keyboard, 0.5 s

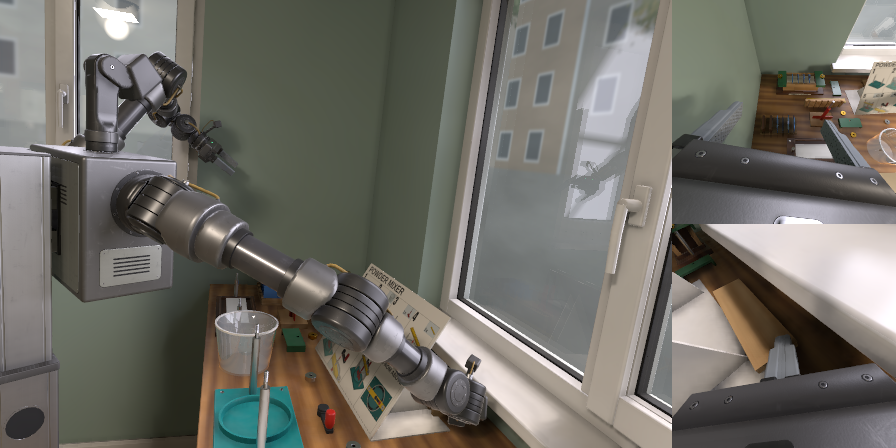R 329 549 935, 22 54 81, 97 0 -25, 0. L -360 94 1576, 79 58 21, 12 18 -98, 110. Base. Camera 580, 2 16 99, 100 -10 0

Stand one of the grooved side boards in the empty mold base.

R> d1 r3 s4
